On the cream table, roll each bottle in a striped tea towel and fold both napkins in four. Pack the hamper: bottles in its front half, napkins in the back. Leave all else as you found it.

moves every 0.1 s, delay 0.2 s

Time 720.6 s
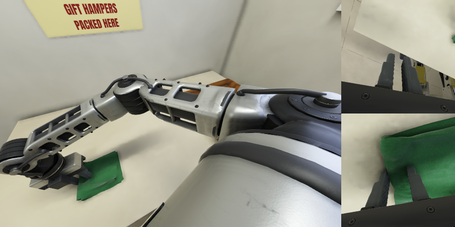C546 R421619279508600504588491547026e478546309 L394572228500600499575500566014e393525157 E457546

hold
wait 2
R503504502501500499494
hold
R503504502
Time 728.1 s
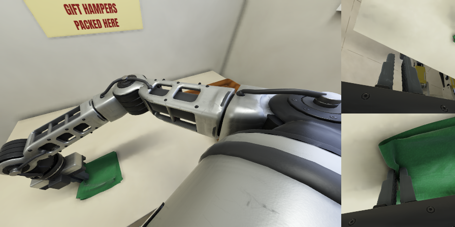C546 R422619280509599505588489547008e478546309 L394572228500600499575500566014e393525157 E457546

R500501500
R501501500499501500500
hold
R501500500
R501499500
R500498500
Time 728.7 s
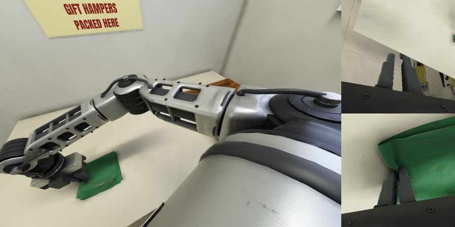C546 R422619280509599504588490546006e479546309 L394572228500600499575500566014e393525157 E457546

R500497500
R500497500500500500495
R501496501
R502493501
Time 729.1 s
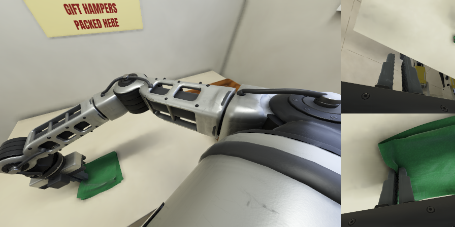C546 R422618280509599504588490546004e479545310 L394572228500600499575500566014e393525157 E457546

R503490501
R504486502
R505482504
R506480504
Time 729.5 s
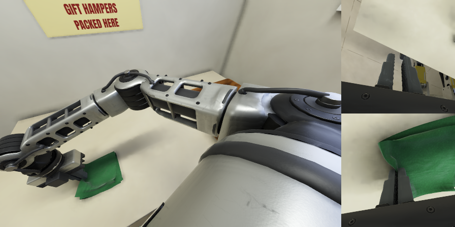C546 R423613280509599504588490546003e480542312 L394572228500600499575500566014e393525157 E457546

R508479503
R508479504
R508480505
R510481506500500499500
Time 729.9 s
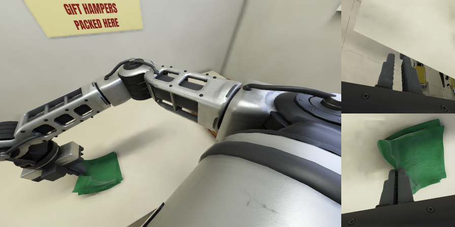C546 R426604282509600504588490546003e482537316 L394572228500600499575500566014e393525157 E457546

R511481507
R511482508
R512483509
R513484509
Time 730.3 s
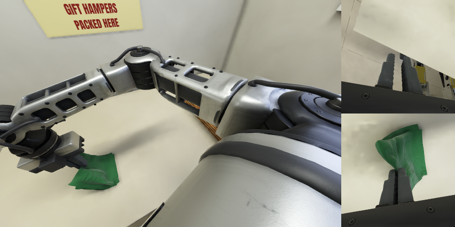C546 R431596285510599504588490546003e486532321 L394572228500600499575500566014e393525157 E457546

R513483509
R513483509500501500500
R513484509
R513485509
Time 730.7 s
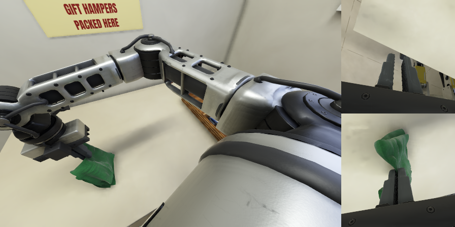C546 R437588289509599504589490545003e492528326 L394572228500600499575500566014e393525157 E457546

R514486510
R515487511
R515488512
R516490512
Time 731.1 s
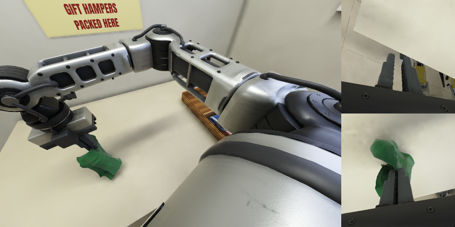C546 R443582293509599504589490545003e498525330 L394572228500600499575500566014e393525157 E457546

R517493513
R517495514500501499500
R517496514
R518497514
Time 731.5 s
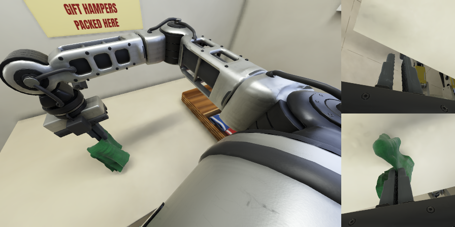C546 R450578299510599504589490545003e506523335 L394572228500600499575500566014e393525157 E457546

R518497514
R518497514
R517497514
R517497514
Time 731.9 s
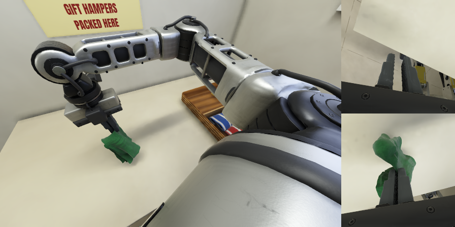C546 R458577305510599504589489544003e516523339 L394572228500600499575500566014e393525157 E457546

R518497514
R518497514
R517497514
R517497514
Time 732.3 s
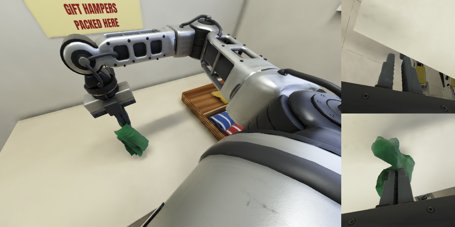C546 R466576312510599504589489544003e525523341 L394572228500600499575500566014e393525157 E457546

R518497514
R518497514
R518497514
R518497514
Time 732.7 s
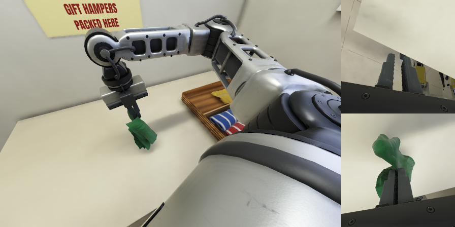C546 R474574318510599504589489544003e535523343 L394572228500600499575500566014e393525157 E457546

R518497514500501500500
R517497514
R517497514
R517497514
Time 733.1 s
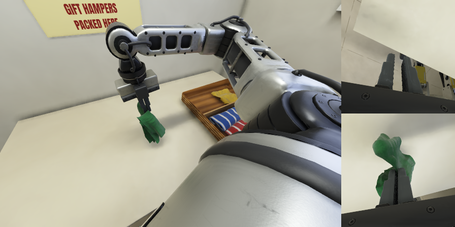C546 R482573324510599504589490544003e545524343 L394572228500600499575500566014e393525157 E457546

R518497514
R518497514e522498496
R518497514
R517497514
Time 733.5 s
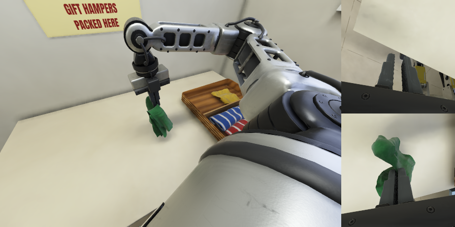C546 R490571330510599504589490544003e555524341 L394572228500600499575500566014e393525157 E457546

R517497515
R518497515
R518497514
R517498514
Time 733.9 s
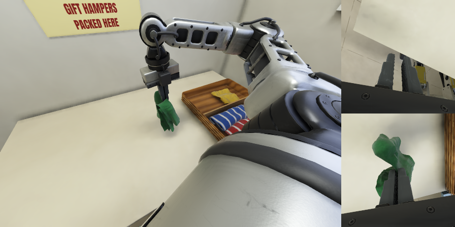C546 R498570337510599504589490544003e564525339 L394572228500600499575500566014e393525157 E457546

R515498512
R513498510
R509498508
R506499505
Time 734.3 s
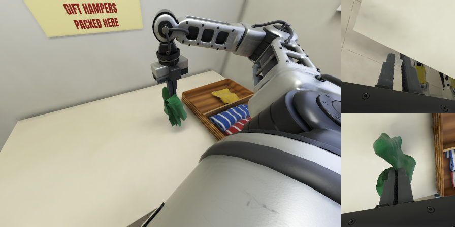C546 R504569342510599504589489544003e570526336 L394572228500600499575500566014e393525157 E457546

hold
hold
R500500500
hold
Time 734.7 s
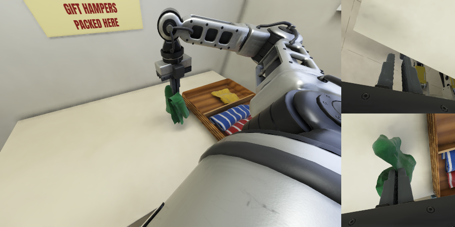C546 R506569343510599504589489543003e571526336 L394572228500600499575500566014e393525157 E457546

hold
hold
hold
hold
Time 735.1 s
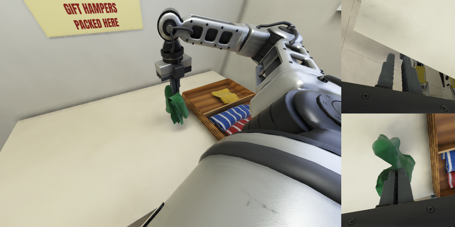C546 R506569343510599504589489544003e571526336 L394572228500600499575500566014e393525157 E457546

hold
hold
hold
hold
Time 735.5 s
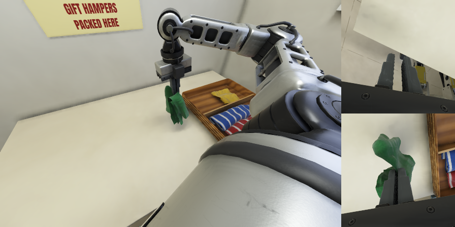C546 R506569343510599504589489544003e571526336 L394572228500600499575500566014e393525157 E457546

hold
hold
hold
hold
hold
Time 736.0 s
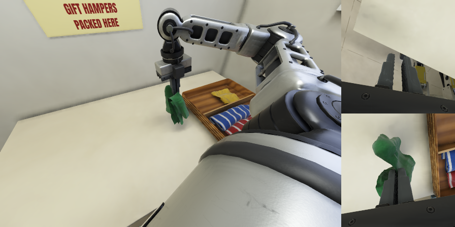C546 R506569343510599504589489544003e571526336 L394572228500600499575500566014e393525157 E457546

hold
R502500502
R505500505
R509499508
R512499510
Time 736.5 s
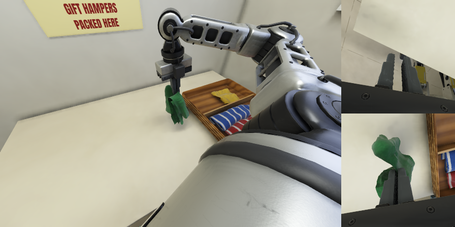C546 R507569344510599504589489544003e572526335 L394572228500600499575500566014e393525157 E457546

R515499513
R517500516501500499500
R518500516
R519499516
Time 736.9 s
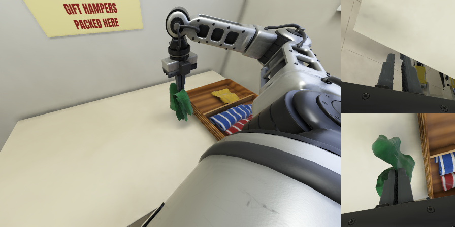C546 R513569350510599504589489543003e577527333 L394572228500600499575500566014e393525157 E457546

R519499516
R518499516501500499500
R518499516
R518499516
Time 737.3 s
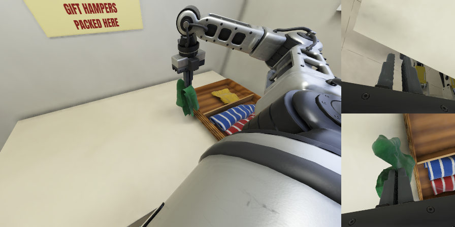C546 R522568357511599505589488543003e582529330 L394572228500600499575500566014e393525157 E457546

R518500516500500499500
R518500516
R518499516
R519499516501501499500
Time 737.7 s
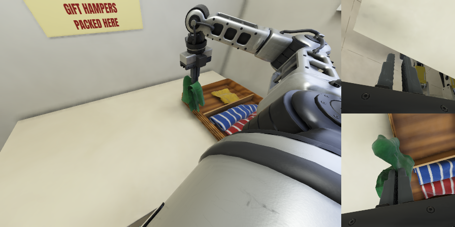C546 R530568364512599505589487544003e585530328 L394572228500600499575500566014e393525157 E457546

R519500515
R519500515501500499500
R519500514
R519501514500500499500
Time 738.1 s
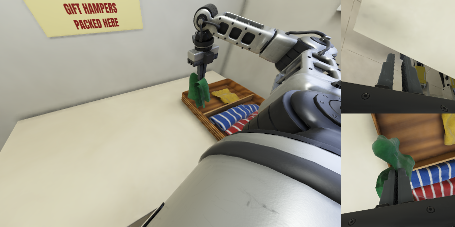C546 R538568371513599506589486543003e587530326 L394572228500600499575500566014e393525157 E457546

R520502514501500498500
R521502513
R521501513501500499500
R520501513
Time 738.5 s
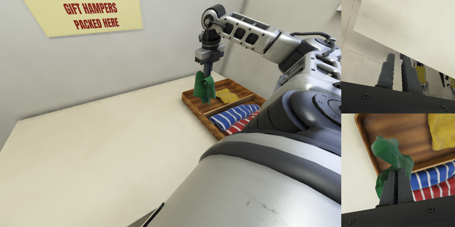C546 R547569377515599507589484543003e589531324 L394572228500600499575500566014e393525157 E457546

R520501513501500499500
R520501513501500498500
R520502513
R520502514501500499500
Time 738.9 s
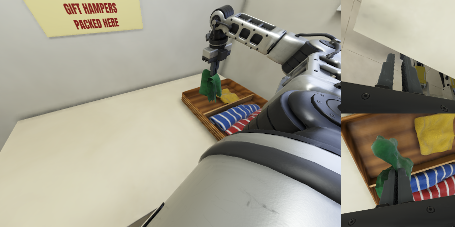C546 R556569383516598507589482543003e590531323 L394572228500600499575500566014e393525157 E457546

R521503513501500498500
R521504513
R520506512501500499500
R519509511501500498500
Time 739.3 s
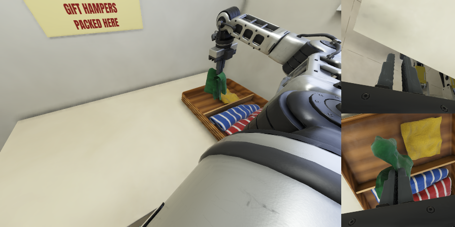C546 R565570389518598508588480543003e591531323 L394572228500600499575500566014e393525157 E457546

R517513510501500498500
R515515508501500498500
R513515506
R510514505501500499500
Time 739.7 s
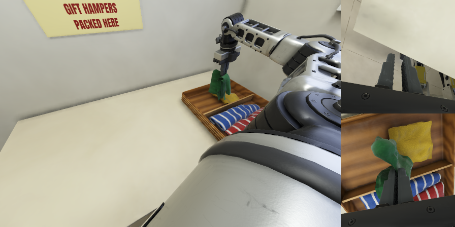C546 R573576393521597509588477542003e591531323 L394572228500600499575500566014e393525157 E457546

R507510504
R505506502
R502503501
hold
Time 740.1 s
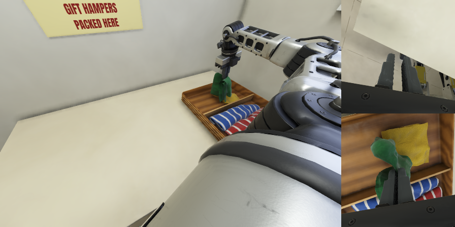C546 R576580395522597510587476542003e591532322 L394572228500600499575500566014e393525157 E457546

hold
hold
hold
hold
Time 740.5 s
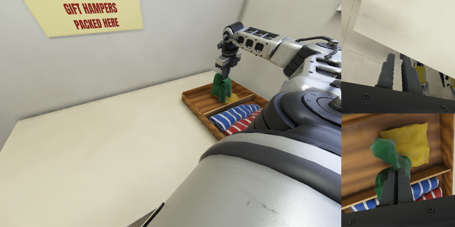C546 R576581395522597510587476542003e591532322 L394572228500600499575500566014e393525157 E457546

R500502499500500499500
R499504499
R498507499
R497509498
R495511497501500499500
R493512497501500498500
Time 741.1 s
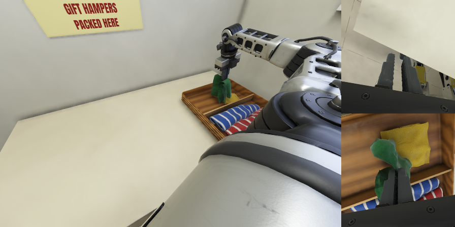C546 R576583394523597510587475542003e591532322 L394572228500600499575500566014e393525157 E457546

R491510496501500497500
R490509495502500496500
R489508494502500496500
R489507494502500497500
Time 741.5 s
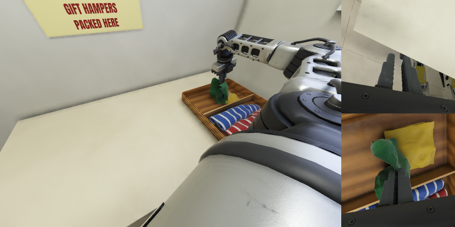C546 R572588393526596512586471542003e591532322 L394572228500600499575500566014e393525157 E457546

R489507495502500497500
R489508495501500497500
R489508495501500496500
R489508495502500496500
